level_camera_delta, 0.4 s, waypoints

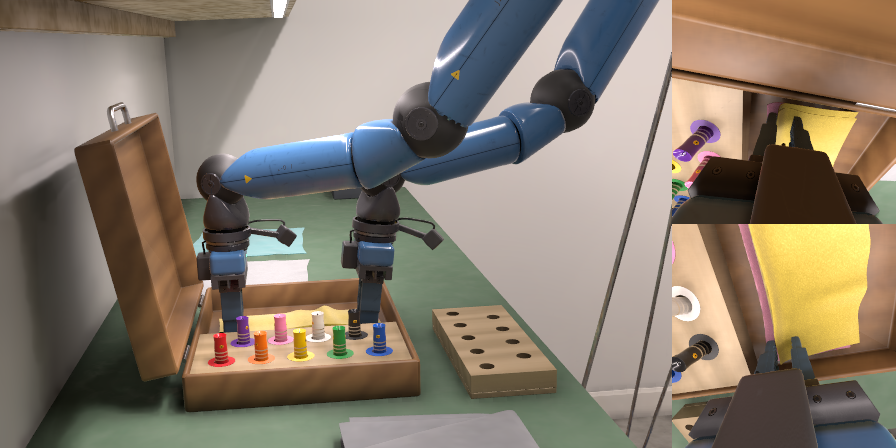R 30 413 1178, -12 99 -1, -7 0 100, 22. L -171 414 1164, 0 100 0, -7 0 100, 22. Base. Camera 449, -1 22 98, 100 4 0

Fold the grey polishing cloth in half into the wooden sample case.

R500467505500499500500 L500467503500499500500 B500500500
